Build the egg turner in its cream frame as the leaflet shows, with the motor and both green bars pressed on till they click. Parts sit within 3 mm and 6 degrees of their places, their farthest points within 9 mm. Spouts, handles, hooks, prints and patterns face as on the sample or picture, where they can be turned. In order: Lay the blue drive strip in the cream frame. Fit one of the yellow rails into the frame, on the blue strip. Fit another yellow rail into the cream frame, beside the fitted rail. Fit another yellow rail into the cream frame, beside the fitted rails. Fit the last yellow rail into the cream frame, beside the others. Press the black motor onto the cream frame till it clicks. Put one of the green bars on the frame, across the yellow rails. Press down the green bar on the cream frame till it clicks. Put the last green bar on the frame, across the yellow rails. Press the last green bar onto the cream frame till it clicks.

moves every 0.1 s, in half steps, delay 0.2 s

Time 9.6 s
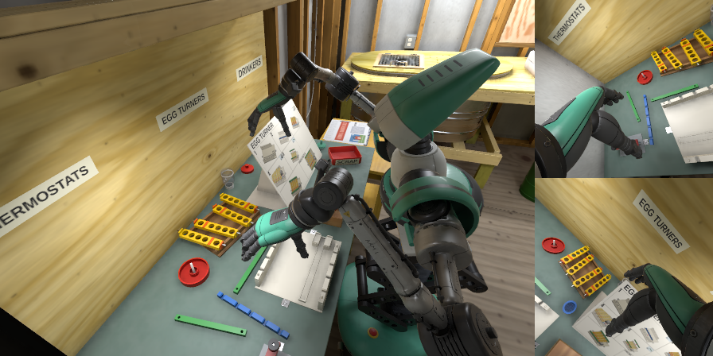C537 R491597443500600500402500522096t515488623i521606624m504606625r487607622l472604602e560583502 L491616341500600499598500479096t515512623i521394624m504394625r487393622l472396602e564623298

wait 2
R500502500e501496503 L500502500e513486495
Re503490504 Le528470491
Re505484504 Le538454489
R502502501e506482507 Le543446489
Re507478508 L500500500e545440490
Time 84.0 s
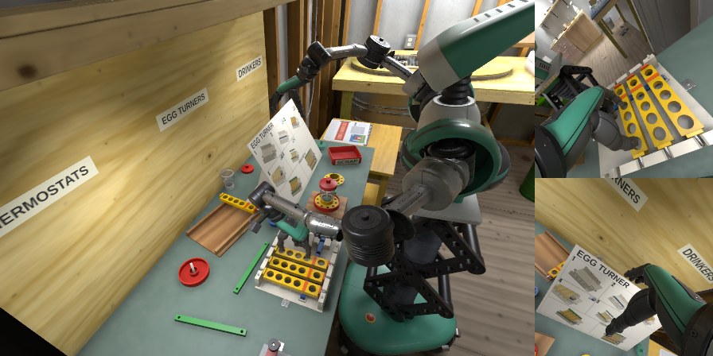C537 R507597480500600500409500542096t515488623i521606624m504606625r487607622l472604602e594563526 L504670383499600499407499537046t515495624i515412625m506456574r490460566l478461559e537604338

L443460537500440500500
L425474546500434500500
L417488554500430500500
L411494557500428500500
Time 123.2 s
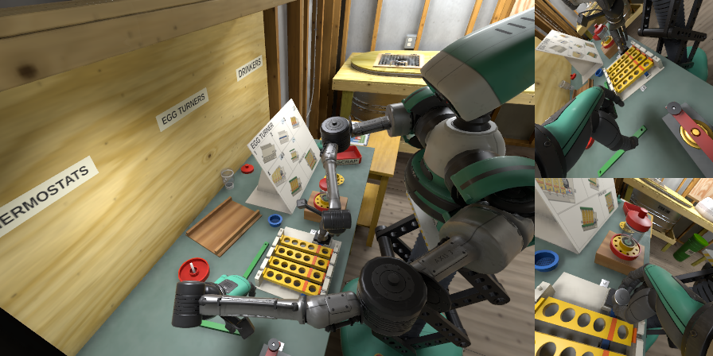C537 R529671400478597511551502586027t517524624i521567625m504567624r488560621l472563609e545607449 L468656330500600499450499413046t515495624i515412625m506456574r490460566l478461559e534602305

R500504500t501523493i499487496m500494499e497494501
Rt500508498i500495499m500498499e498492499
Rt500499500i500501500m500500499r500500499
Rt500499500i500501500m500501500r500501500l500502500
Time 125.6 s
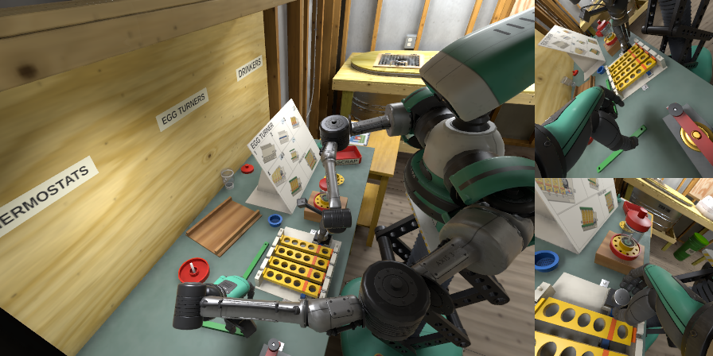C537 R529670400478597510550503586041t515519624i521575626m504575625r488575622l472577609e544606449 L468656330500600499457499410046t515495624i515412625m506456574r490460566l478461559e535602303

R454452489499448497500t500498500i500502500m500503500r500503500l500503500e498454499 L501498498502432501500
R429468482500442496500t500494500i500506500m500507500r500507500l501506500e498478495 L502500501500442500500
R407482476501442494500m500506500e500500491 L500498500500458500500
R396494473501442494500l500503500e499510484 L500502500502478501500
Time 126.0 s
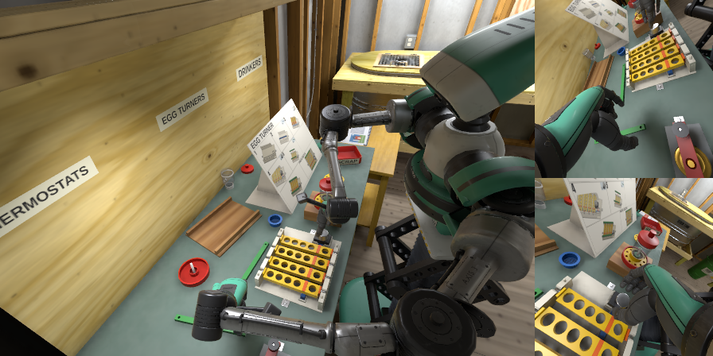C537 R524661398477597503525503597042t515518624i521575626m504575625r488576622l472578609e543596450 L468656330501600499499499400046t515495624i515412625m506456574r490460566l478461559e544602290

R390498470503442495500t500498500e500514480 L498498499502492501500
R388500469503442495500e501518479
R389498467502442496500e502526477
R388500469502442496500e503522475
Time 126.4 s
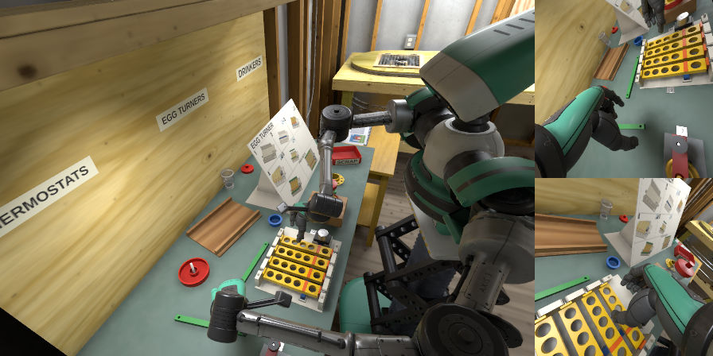C537 R504659392482598496484501599053t515513624i521581626m504581625r488582622l472583609e543597447 L468656330501600499519499402046t515495624i515412625m506456574r490460566l478461559e549602285

R390502470504444497500e503520466
R396508473503446499500e504518464
R408518474503448499500e506516465 L500500500
R432534481502452501500
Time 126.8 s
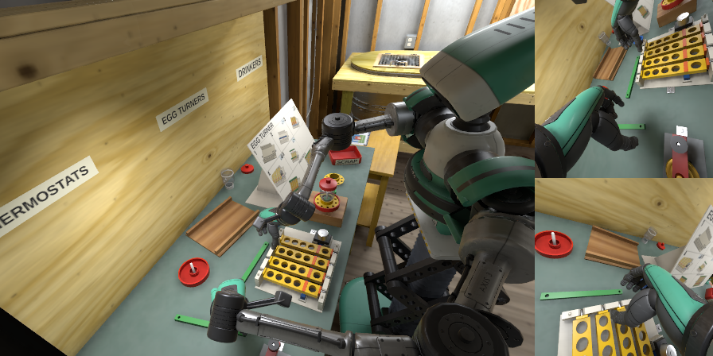C537 R481658386489599493446500584054t515513624i521581626m504581625r488582622l472583609e544601440 L468656330501600499519499402046t515495624i515412625m506456574r490460566l478461559e549602285

R455550487501458503500
R477560493499466502500e506540505
R490560498499474502500e507544512
R500550500497484501500
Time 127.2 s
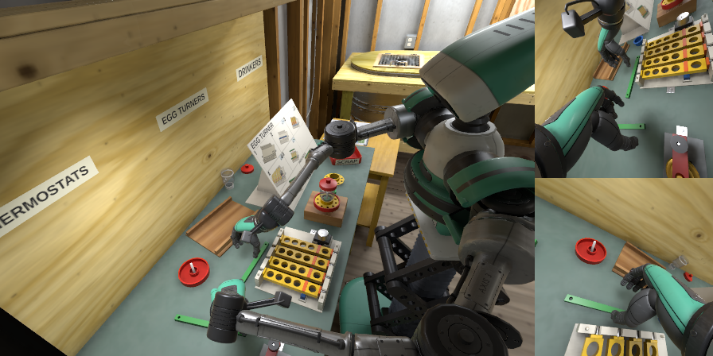C537 R466665382493599492420499561054t515513624i521581626m504581625r488582622l472583609e545604435 L468656330501600499518499402046t515495624i515412625m506456574r490460566l478461559e549602285

R503534499497490501500
R500514500
R500504500500498500500
hold
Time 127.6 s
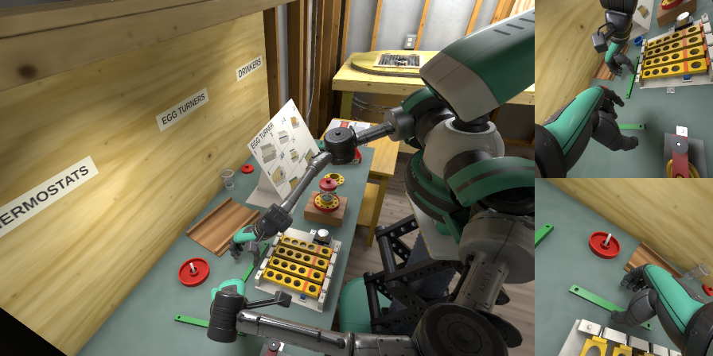C537 R465675381494599491413500549054t515513624i521581626m504581625r488582622l472583609e546611437 L468656330501600499518499402046t515495624i515412625m506456574r490460566l478461559e549602285

hold
hold
hold
R500502500
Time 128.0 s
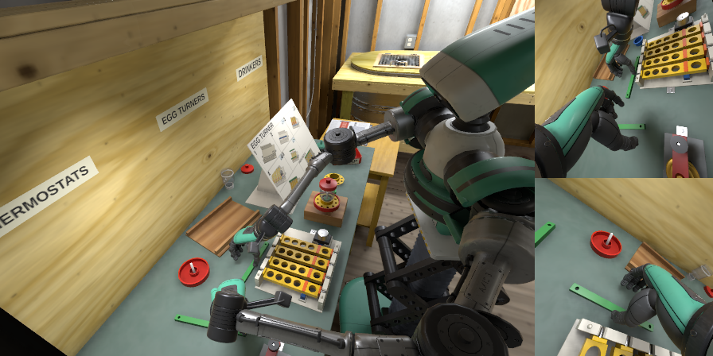C537 R465675381494599491412500548054t515513624i521581626m504581625r488582622l472583609e546611437 L468656330501600499518499402046t515495624i515412625m506456574r490460566l478461559e549602285

R502506501
R502508501
R502510501
R502510501
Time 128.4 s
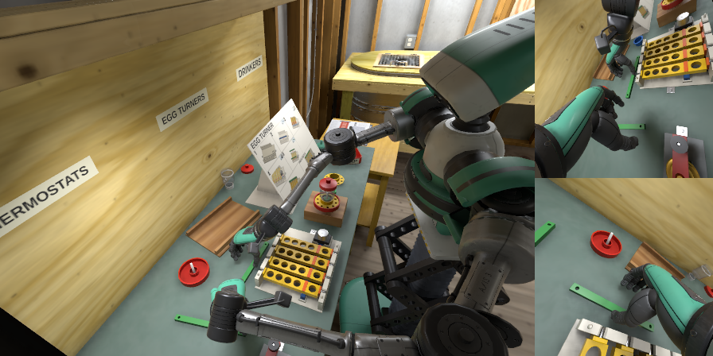C537 R465676381494599491412500548054t515513624i521581626m504581625r488582622l472583609e546611437 L468656330501600499518499402046t515495624i515412625m506456574r490460566l478461559e549602285

R500512500
R500512500
R500512500
R500510500
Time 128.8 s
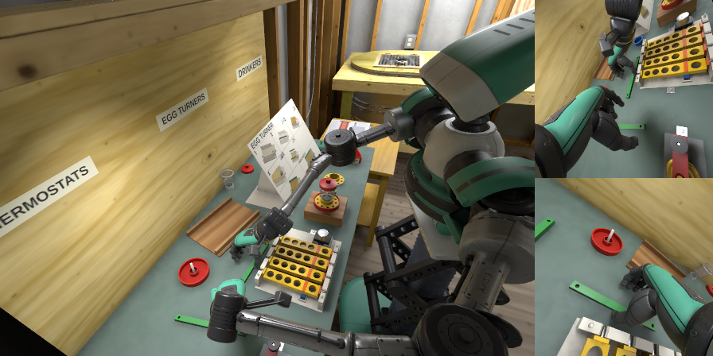C537 R465678381494599491412500548054t515513624i521581626m504581625r488582622l472583609e546613436 L468656330501600499518499402046t515495624i515412625m506456574r490460566l478461559e549602285

R500510500
R502512501
R502512501
R500498500
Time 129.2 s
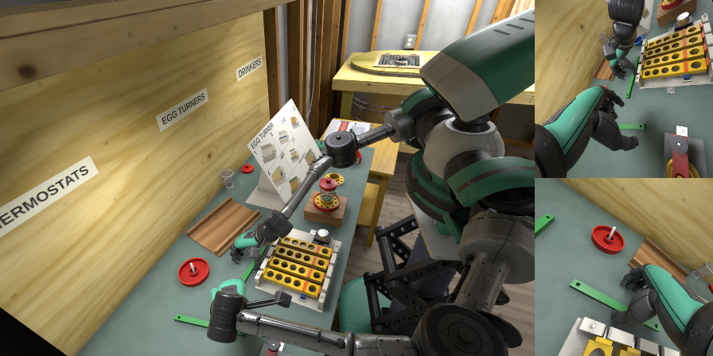C537 R465681381494599491412500548053t515513624i521581626m504581625r488582622l472583609e547614435 L468656330501600499518499402046t515495624i515412625m506456574r490460566l478461559e549602285

hold
hold
hold
R503500499
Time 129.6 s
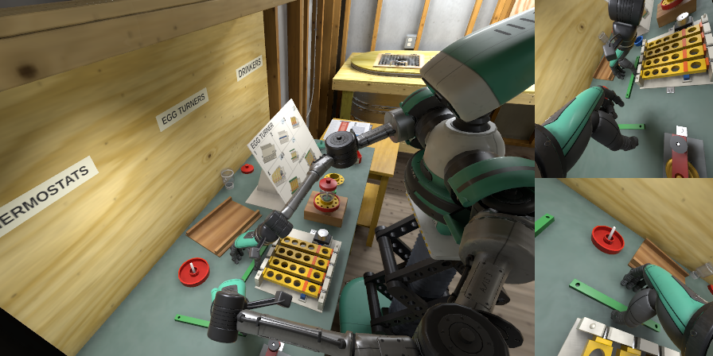C537 R465680381494599491412499548054t515512624i521581626m504581625r488582622l472583609e547614435 L468656330501600499518499402046t515495624i515412625m506456574r490460566l478461559e549602285

hold
Rt500504500i500496500m500496500r500496500l500497500
Rt500510500i500490500m500490500r500491500l500491500
Rt500512500i500488500m500488500r500488500l500489500
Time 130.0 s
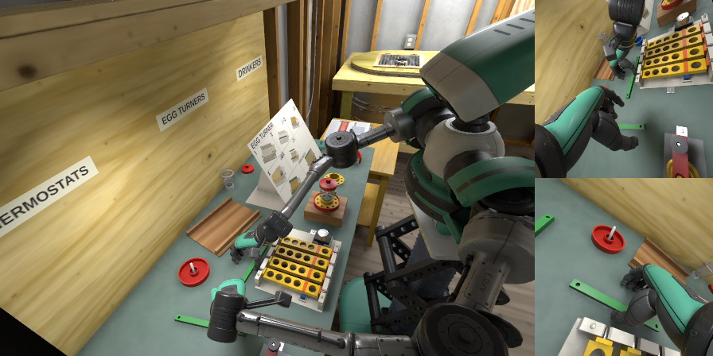C537 R465681381494599491412499548054t515512624i521581626m504582625r488582622l472583609e547614435 L468656330501600499518499402046t515495624i515412625m506456574r490460566l478461559e549602285

Rt500511500i500487500m500488500r500488500l500489500
Rt500510500i500494500m500488500r500488500l500489500
Rt500506500i500493500m500495500r500495500l500495500
Rt500504500m500495500r500496500l500496500
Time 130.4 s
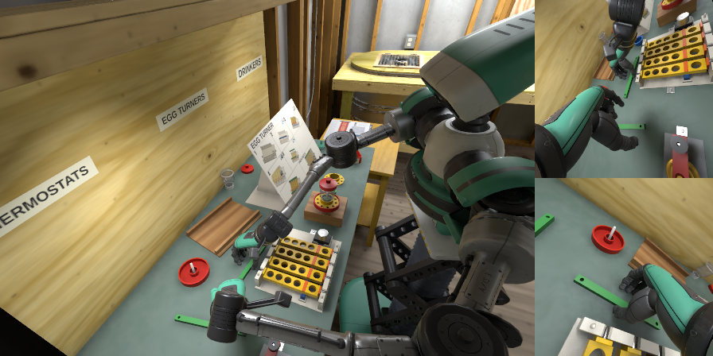C537 R465681381494599491412499548031t515523625i521568626m504570625r488570622l472572609e547614435 L468656330501600499518499402046t515495624i515412625m506456574r490460566l478461559e549602285

Rt500501499i500498499m500499499
Rt500505499i499497499m500497500
Rm500498500
R502498501
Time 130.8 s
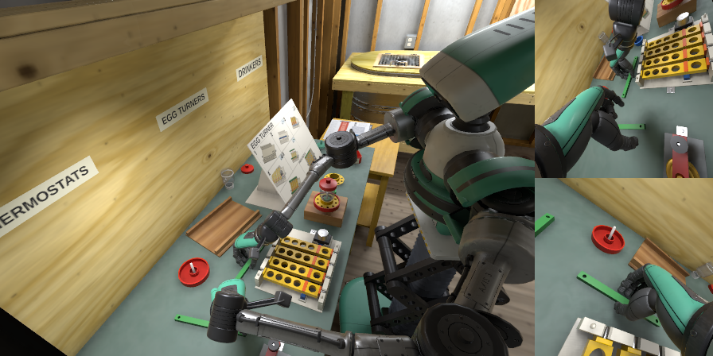C537 R465681381494599491412499548018t515529625i521562626m504563625r488563622l472565609e547614435 L468656330501600499518499402046t515495624i515412625m506456574r490460566l478461559e549602285

Rt500499500i500501500m500501500r500497500l500498500
Rm500497500r500496500l500495500
Rm500495500r500495500l501494500
Rr500495500l501494500
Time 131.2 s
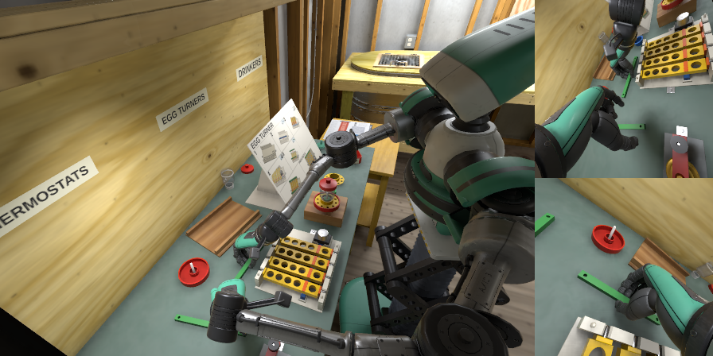C537 R465681381494599491412500548014t515532624i521561625m504561625r488562622l472564609e547614436 L468656330501600499518499402046t515495624i515412625m506456574r490460566l478461559e549602285

Rm500500499l500497500
Rt500505499i500499500
Rt500505499m500500499
hold
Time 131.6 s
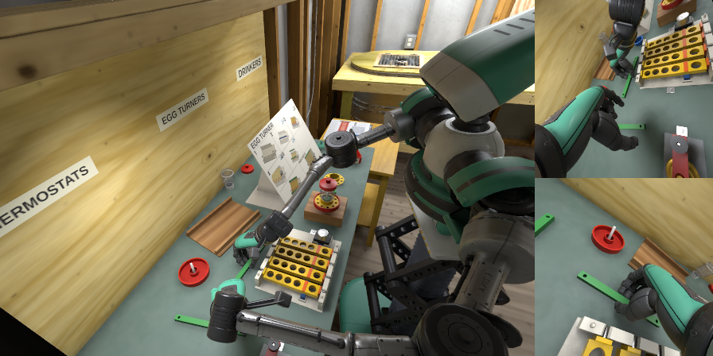C537 R465681381494599491412500548015t515530624i521562625m504558625r488556622l473557610e547614436 L468656330501600499518499402046t515495624i515412625m506456574r490460566l478461559e549602285

Ri500499500
Rm500499500
hold
hold
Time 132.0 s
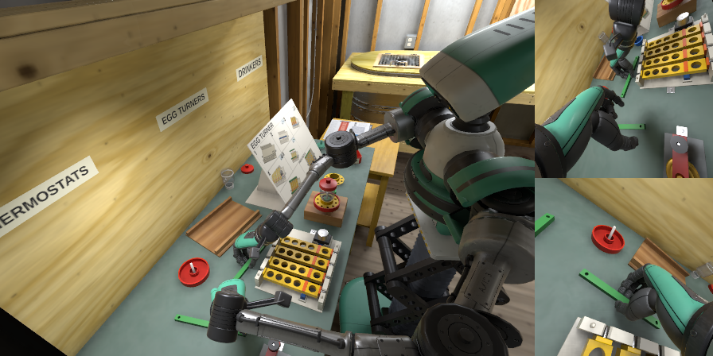C537 R465681381494599491412500548013t515532624i521561625m504559625r488556622l472557610e547614436 L468656330501600499518499402046t515495624i515412625m506456574r490460566l478461559e549602285

hold
hold
hold
hold
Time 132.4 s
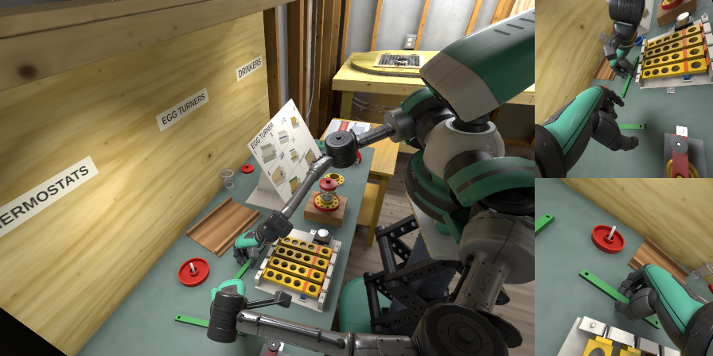C537 R465681381494599491412500548013t515532624i521561625m504559625r488556622l472557610e547614436 L468656330501600499518499402046t515495624i515412625m506456574r490460566l478461559e549602285

hold
R502494501
R502484501
R499466502i500499500m500498500
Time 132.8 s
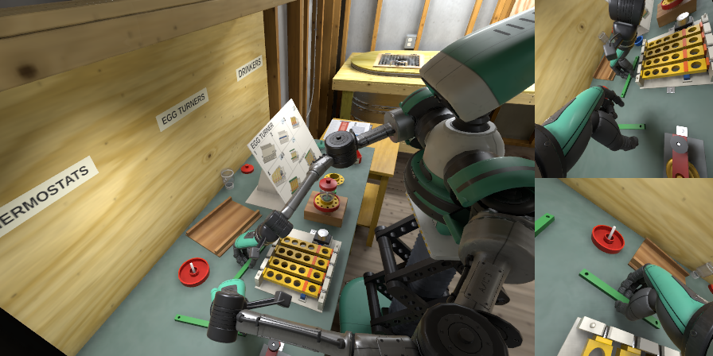C537 R465681381494599491412500548013t515532624i521561625m504559625r488556622l472557610e547614436 L468656330501600499518499402046t515495624i515412625m506456574r490460566l478461559e549602285

R502446501l500499500
R507428499
R518420495500498500500t500504499i500498499r500499499
R540432490500496500500
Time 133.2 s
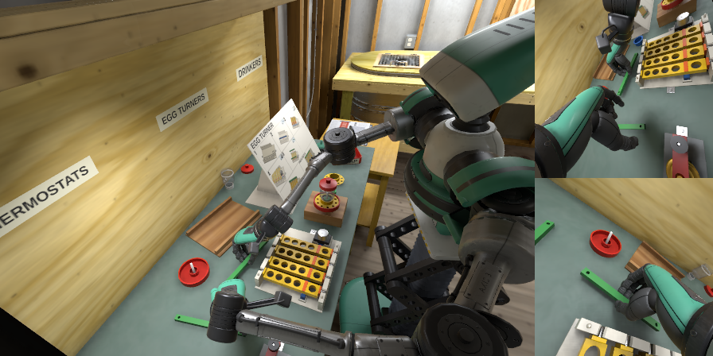C537 R465674382494599491412499548012t516532624i521561625m504558625r488556622l472557610e546610438 L468656330501600499518499402046t515495624i515412625m506456574r490460566l478461559e549602285

R563450484500494500500
R585474479500494500500
R601490475501492498500e501504531
R610500473499490497500
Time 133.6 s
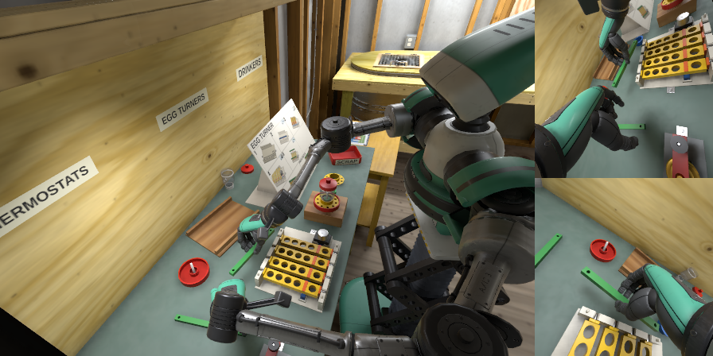C537 R473660380494599490411499546012t516532624i521560625m504558625r488556621l472556610e544604445 L468656330501600499518499402046t515495624i515412625m506456574r490460566l478461559e549602285

R612500469499490497500r500501500
R614502470501492498500
R614502470500492500500
R611504471500490500500
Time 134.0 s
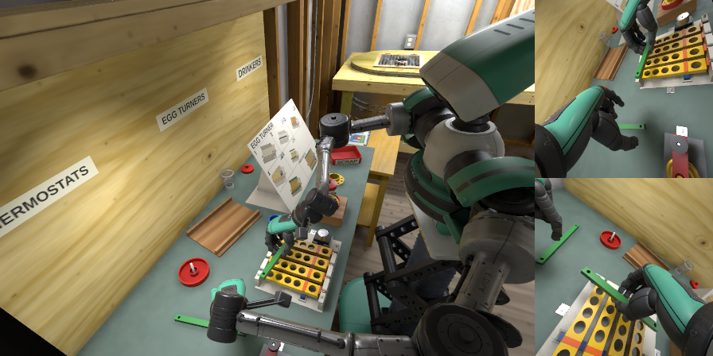C537 R495659374494599489409499540012t516532624i521561625m504558625r488556621l472556610e544604451 L468656330501600499518499402046t515495624i515412625m506456574r490460566l478461559e549602285

R606506473501490498500e502514487
R589510476501492498500
R569514480499494497500
R544516487e503520488
